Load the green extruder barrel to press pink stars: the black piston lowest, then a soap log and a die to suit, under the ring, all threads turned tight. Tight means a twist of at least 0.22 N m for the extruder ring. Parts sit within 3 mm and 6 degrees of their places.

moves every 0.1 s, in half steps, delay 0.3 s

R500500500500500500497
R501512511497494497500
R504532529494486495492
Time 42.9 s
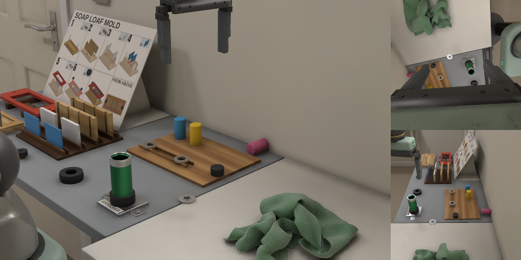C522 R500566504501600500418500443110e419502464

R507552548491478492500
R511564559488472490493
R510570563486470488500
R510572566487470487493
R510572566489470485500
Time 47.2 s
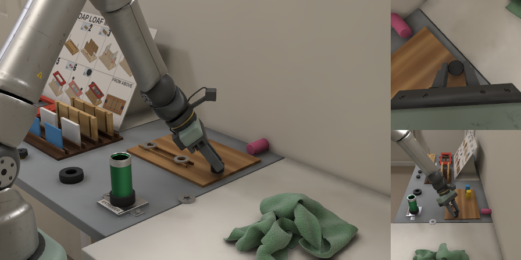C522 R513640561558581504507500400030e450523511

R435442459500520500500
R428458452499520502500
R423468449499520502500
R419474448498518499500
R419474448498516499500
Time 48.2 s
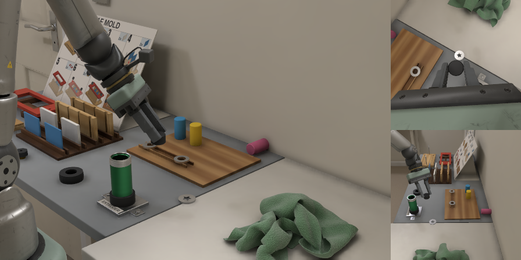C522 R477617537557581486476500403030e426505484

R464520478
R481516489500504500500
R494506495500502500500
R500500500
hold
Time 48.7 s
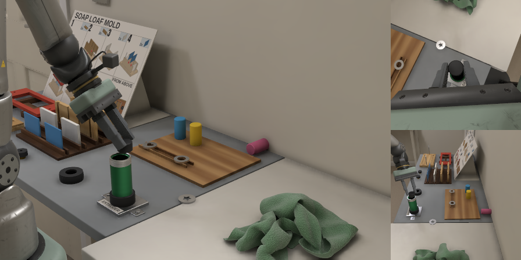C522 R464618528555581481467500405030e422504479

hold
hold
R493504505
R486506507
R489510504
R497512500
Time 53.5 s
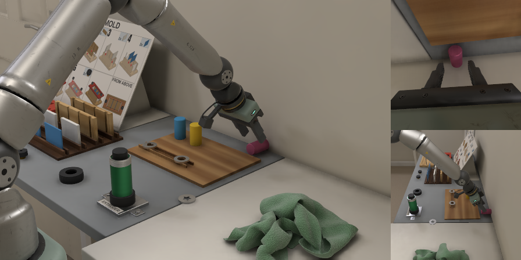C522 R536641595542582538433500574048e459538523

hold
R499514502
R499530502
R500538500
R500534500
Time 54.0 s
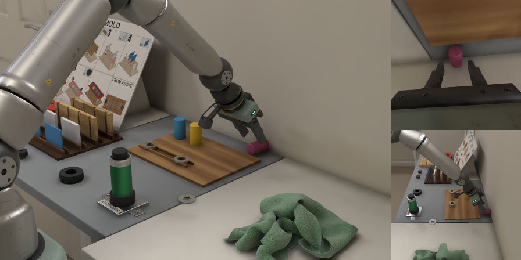C522 R536643595542582538433500574048e459539524

R500524500
R500514500
hold
hold
R500500500500498500460
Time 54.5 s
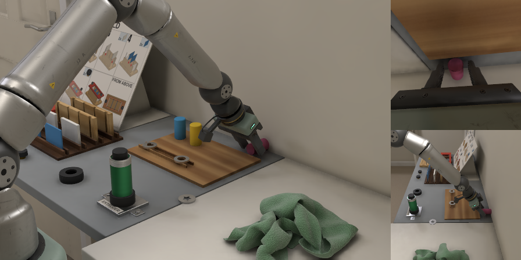C522 R536650595542582538433500574048e461543526

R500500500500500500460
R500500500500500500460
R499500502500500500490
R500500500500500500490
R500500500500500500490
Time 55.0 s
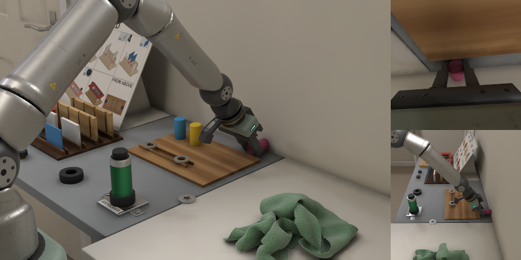C522 R536651595542582539432500574029e462543525

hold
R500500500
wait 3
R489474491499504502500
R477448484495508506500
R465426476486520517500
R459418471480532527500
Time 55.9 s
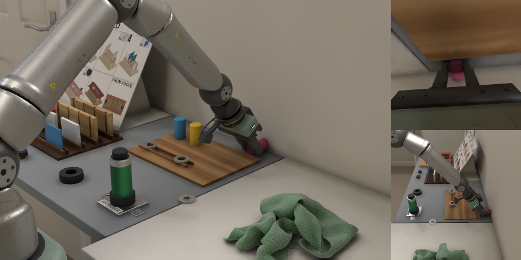C522 R535649594542582538433500575029e460541525

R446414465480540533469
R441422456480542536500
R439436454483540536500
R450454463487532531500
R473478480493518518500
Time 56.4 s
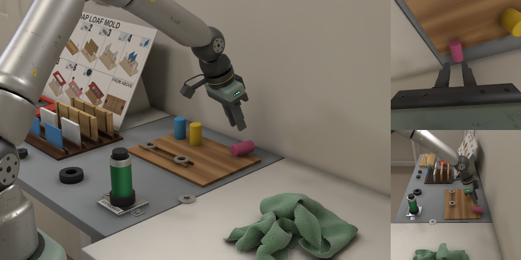C522 R523628585527595514458499591000e445532525

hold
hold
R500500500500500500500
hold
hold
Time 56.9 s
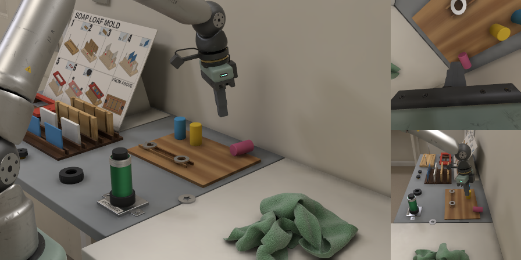C522 R516621580515599505472500596000e443529523

R508512506503492490510
R514526514507484480532
R517532517508480475500
R519532518509480474518
R519532518511480475500
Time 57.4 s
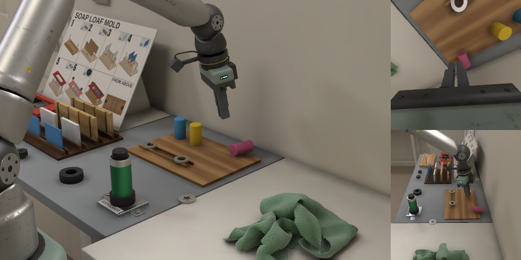C522 R518624581522597508466500594032e442529523

R519532518512480476500
R520532514513480475500
R517534514514480478500
R514534512511484483500
R514532509507490488500
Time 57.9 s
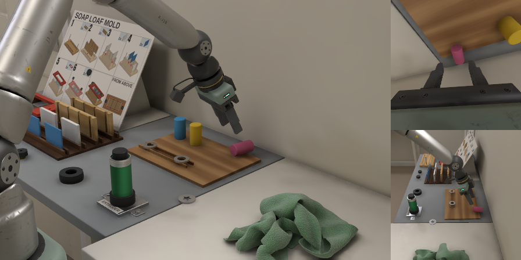C522 R523633586541588525449500586050e442530524

R506520505
hold
hold
R502514501
R500532503
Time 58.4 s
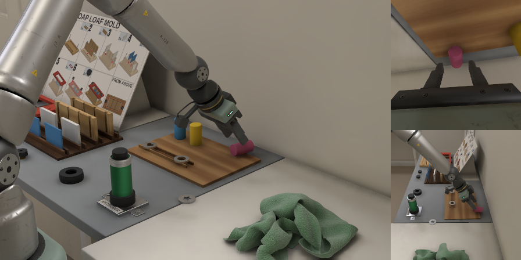C522 R525640588547582533442500581050e446532525

R502536501
R500532500
R500524500
R500516500
hold
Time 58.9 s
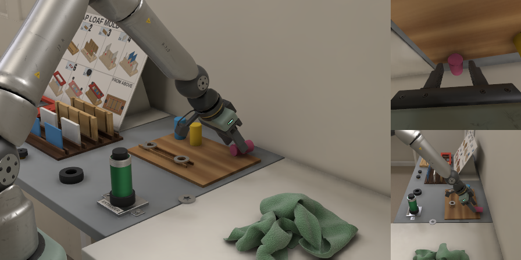C522 R525647589547582533442500581050e448536527

hold
R499500502500500500460
R499500502500500500460
R500500500500500500466
hold
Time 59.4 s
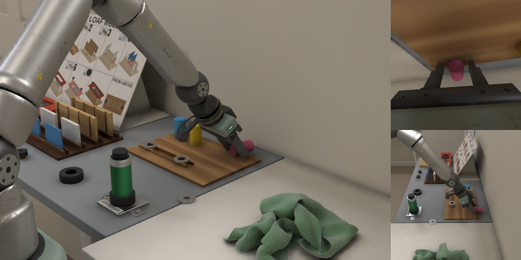C522 R525649589547582533442500581034e448537528

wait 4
R501470498497492503500
R500440497492482509500
R495426488485468518500
R485426480478458523500
R480430470475452523500
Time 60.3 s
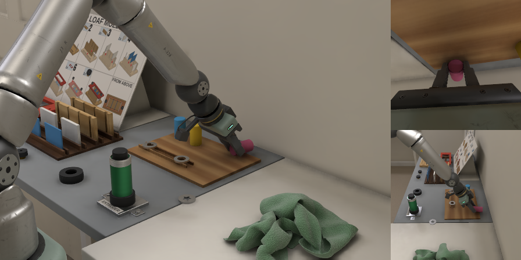C522 R525644589544583534438501579029e451533523

R470442464474450522500
R467456462470450520500
R464462459467450517500
R456468456466452513500
R452474452464452509500
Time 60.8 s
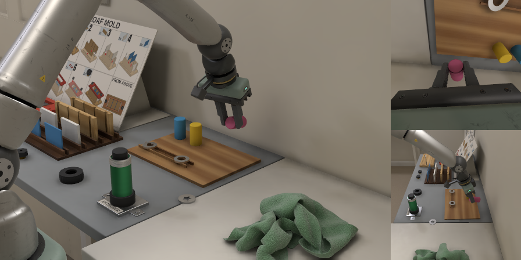C522 R520626581514596525412500547029e460526507

R447478448464450506500
R446480447463452503500
R441480446464452499500
R440480447464450496500
R440480447464450493500
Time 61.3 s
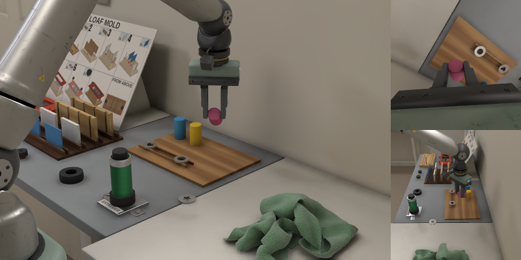C522 R508618568500600495400500502029e456522506

R440480450465452489500
R440480450466452487500
R439480449466452485500
R437480450470452480500
R436480452474452478500
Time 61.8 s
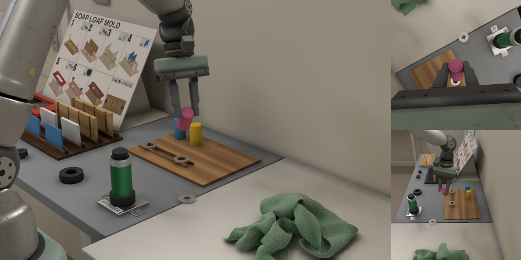C522 R492612553517593467410501457029e442515502

R437480450475452477500
R439482451475452474500
R438488453479454472500
R441494456483456473500
R453508463487466478500
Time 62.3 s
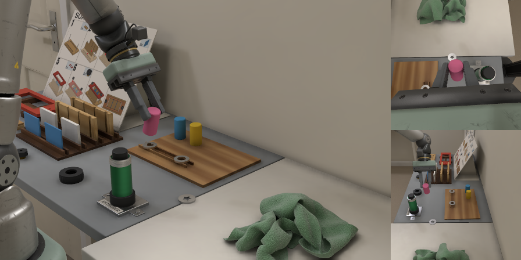C522 R475607539553575460439501421029e426507491

R466520472492478485500
R483516486498490493500
R494506495
R500502500500500500500
hold
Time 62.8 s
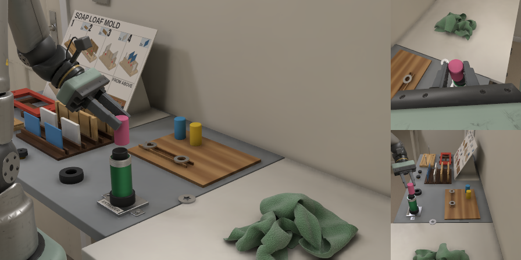C522 R463608529578557474468500405029e420505486

hold
R500504500
R500512500
R500522500
R500528500
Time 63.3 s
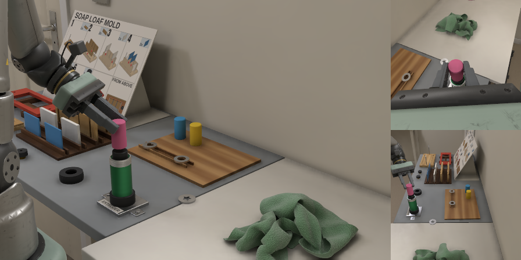C522 R463609529578557474468500405029e420505487

R500536500
R500544500
R502546501
R502542501
R500526500
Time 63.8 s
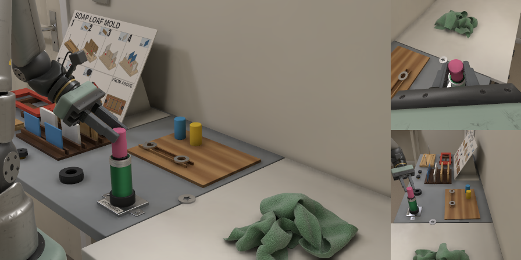C522 R462615529578557474468500405029e421508494

hold
hold
hold
R500504500499500502513
hold
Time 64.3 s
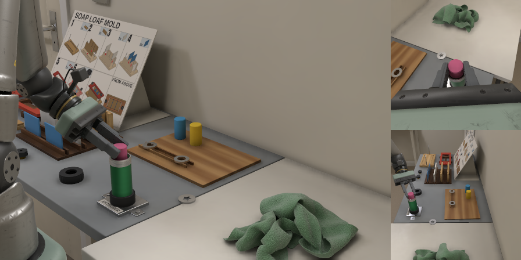C522 R462622529578557474468500405029e422510499

R500502500
hold
R500490500502500504500
R502476501505500512500
R503468500506500515500
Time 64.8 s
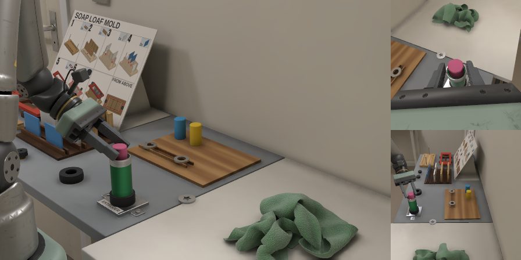C522 R463622529578557474468500405042e423510500

R503472500506500515500
R502482501504500511500
R501490498
hold
hold
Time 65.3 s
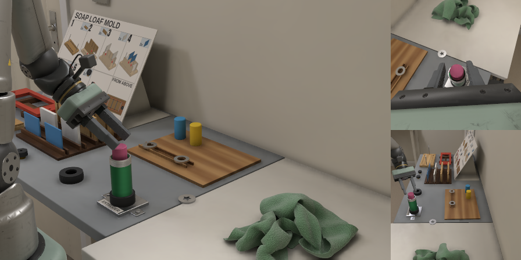C522 R463616529570567476468500405042e421506487

R500500500500500500460
R500500500500500500460
R500500500500500500478
hold
R500502500
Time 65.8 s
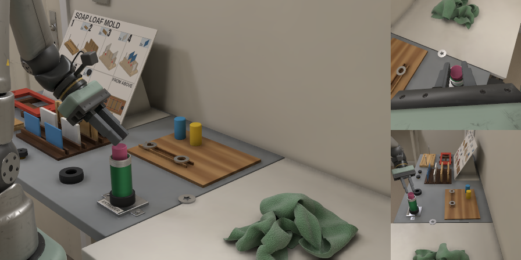C522 R463615528570567476468500405000e421505486

R500512500
R500522500
R500528500
R500532500
R500532500
R500526500
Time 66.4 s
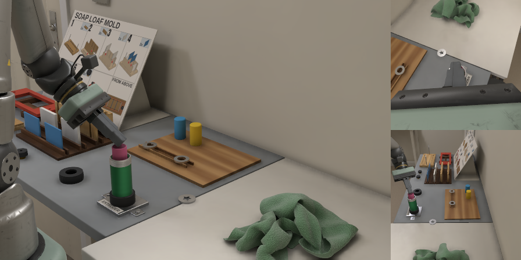C522 R463618529570567476468500405000e422506490

R500520500
R500514500
R500510500
hold
hold
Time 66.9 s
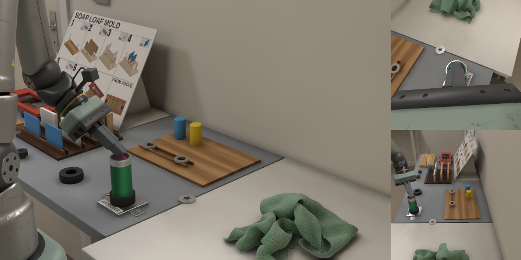C522 R463624529570567476468500405000e424508495

R500478500500504503500
R504452501502510504510
R519446503504518508509
R536460507505526512521
R555490512507528514500
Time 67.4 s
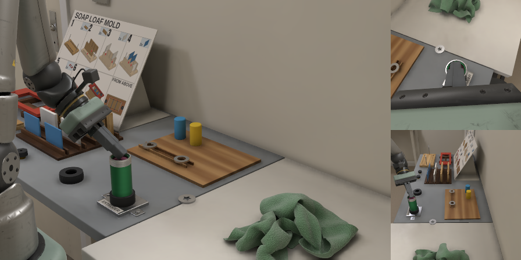C522 R463621529569568475466500406000e423507490

R567518514508530512521
R572542516508530512500
R575554516509528511513
R573564512509526511500
R566572508509526511507
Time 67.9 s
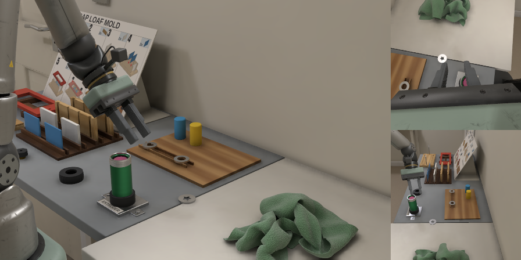C522 R476618532553577463443500418033e431509494

R553580502508518506500
R539584497504510501500e539542551
R524572494
R511554493
R504528493
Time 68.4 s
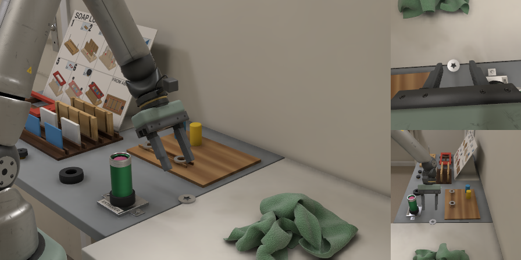C522 R494638534537583459427499432053e446520509

hold
R499500502
hold
hold
hold
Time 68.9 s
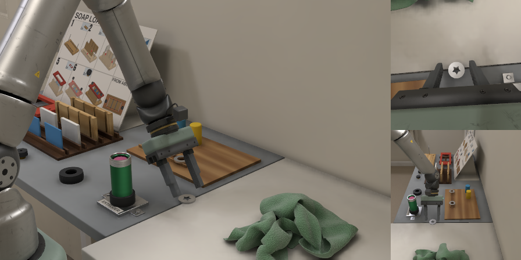C522 R496647533538583459426500433053e448524513

R500508500
R500514500
R500516500
R500516500
R502512501
R502506501
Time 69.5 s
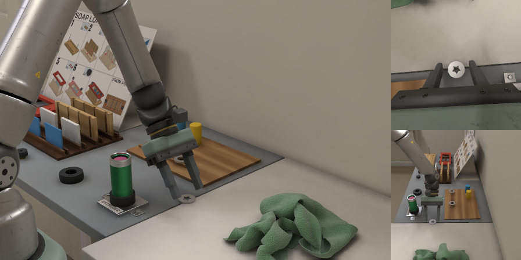C522 R496649533538583459426500432053e449525515

R500502500502500501500
R498500499502500501460
R500500500500500500460
R500500500500500500464
hold
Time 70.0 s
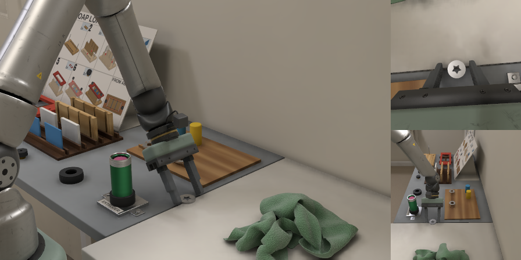C522 R496651533537584460426500433049e449526515

hold
hold
R500470500
R500438500500498500500
R498414499500488500500
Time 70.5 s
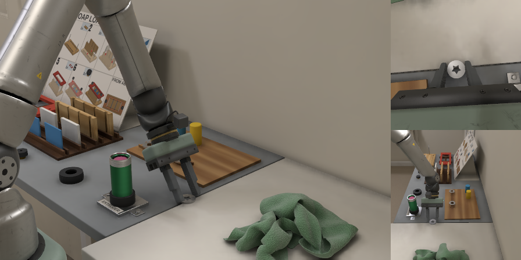C522 R496651533537584460426500433036e449526515

R494404500500476500500
R488408498498468499500
R480420499498464499500
R466428497499464502500
R447436495499468502500
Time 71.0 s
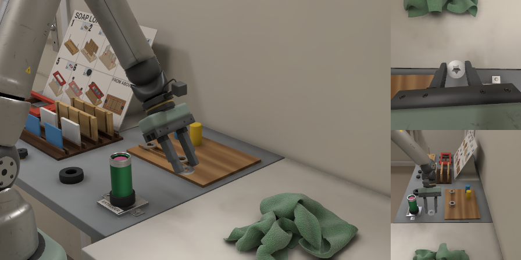C522 R495629533543584466438501421036e440513499

R424456491500468500500
R407478490500466500500
R407498490500468500500
R418516492499472502500
R440528494499478502500
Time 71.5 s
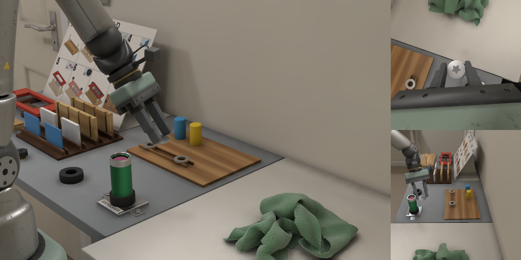C522 R478615531552583482468500405036e425504479

R457530495502486501500
R477520499502494501500
R493508499
R500502500
hold
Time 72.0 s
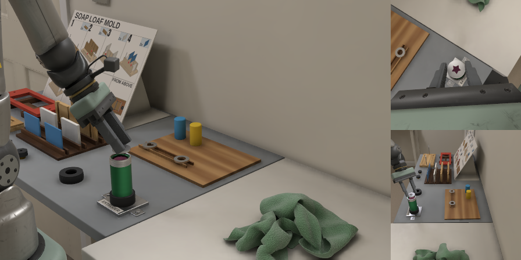C522 R463620529554584492485500401036e420503475

hold
R500504500
R500506500
R502508501
R500510500
R500510500
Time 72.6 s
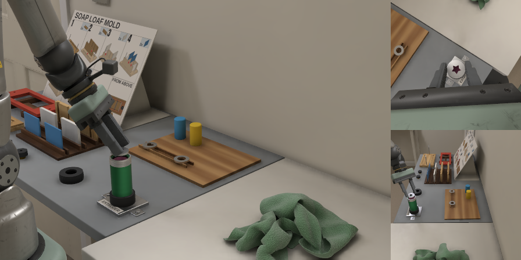C522 R463621529554584492485500401036e420503476

R500506500
hold
hold
R501500498
R500500497
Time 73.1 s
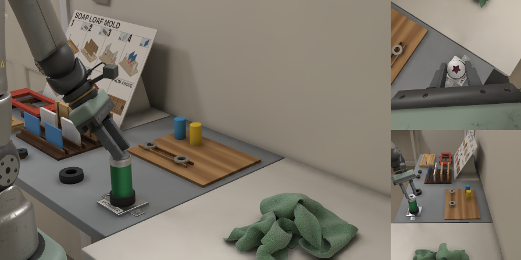C522 R463623529554584492485500401036e421504478

hold
R500500500500500500514
hold
hold
hold
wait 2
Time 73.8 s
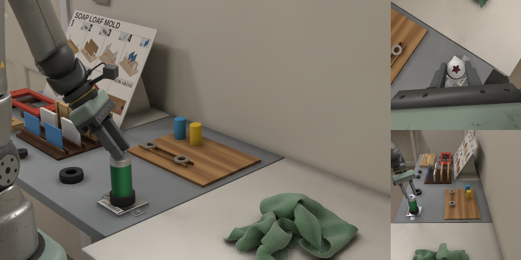C522 R463623529554584492485500401043e421504478

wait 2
R496478502500498503500
R489458509501498508506
R470472527501500517500
R449502549504500524504
R436522561504498527500
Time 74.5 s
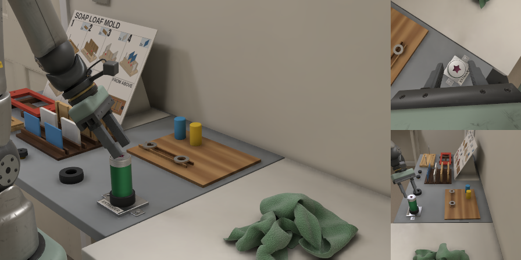C522 R462619529552585492485500401056e419503473

R432532563505498525504
R430536564505498525500
R430538564504498527504
R432540563505498528500
R436546561505500528500
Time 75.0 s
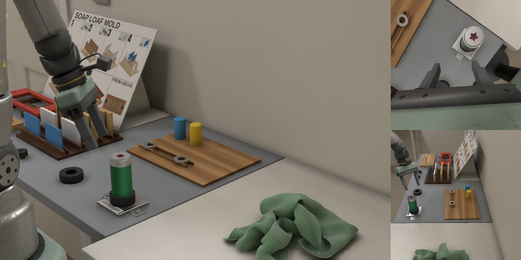C522 R445624545531595496487500401064e422505483

R446560549504500529500
R462572536504498527500
R482568519505498519500
R493552505504500511503
R498528499
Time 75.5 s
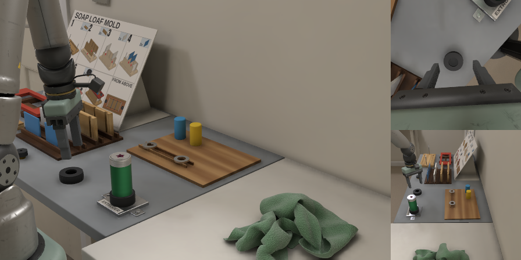C522 R429639559505600499488499401068e430512501

hold
hold
hold
hold
hold
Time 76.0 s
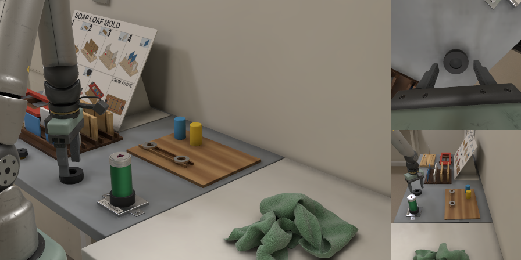C522 R428646560500600500488500401071e434515506

R500508500
R502516501
R502518501499500502500
R501516498
R501512498
R500506500
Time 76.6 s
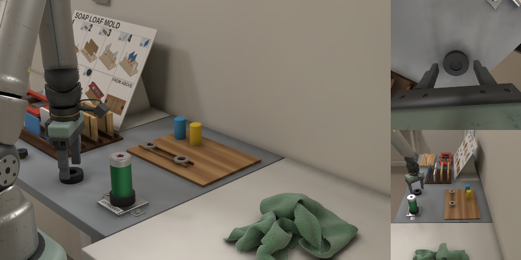C522 R428649560500600500488500401071e434516508

hold
hold
R500500500500500500460
R500500500500500500460
R500500500500500500460
R500500500500500500490
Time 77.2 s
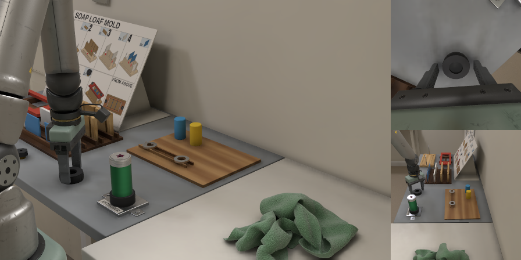C522 R428650560500600500488500401071e435517509

R500500500500500500490
R500500500500500500490
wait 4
R500472500500496500500
R503444497500488500500
R513424487500478500500
R524420478500470500500
R533430467500468500500
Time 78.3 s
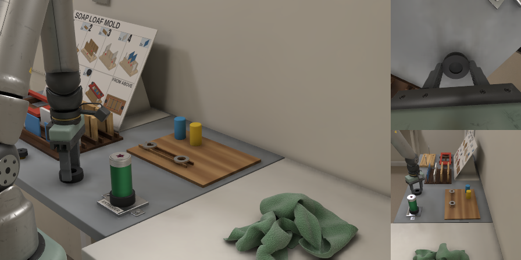C522 R428646560500600500490500400053e434514504

R541444461500466500500
R550454453500466500500
R558458444500466500500
R564460439500464500500
R567464436497464500500
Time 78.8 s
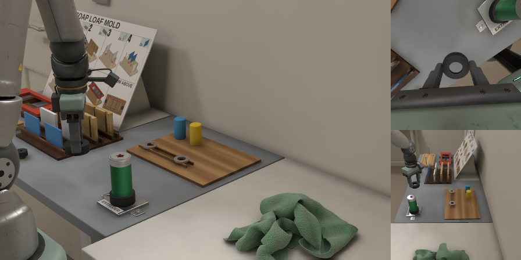C522 R437628552500600500520500402053e431506484

R567470436498464499500
R564480439500466500500
R550500453500474500500
R534516469498484499500
R516516484
